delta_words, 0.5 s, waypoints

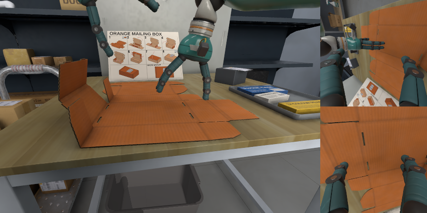R 70 116 414, -20 98 1, -98 -20 -5, 125, tips 0 -70 148, 12 71 148, -12 73 147. L -72 -43 390, 66 75 8, -75 66 -7, 126, tips 0 75 145, 12 -74 147, -12 -74 147. Base. Head -6 22. Camera 176, 0 37 93, 100 0 0

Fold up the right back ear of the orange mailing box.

R right 28 up 23 away 63 tipaway 1 cw 6 tipleft 28 open 1t500495498i500503499m500501500 L right 29 down 69 near 8 tipnear 4 tipleft 35t500500500 B500500500
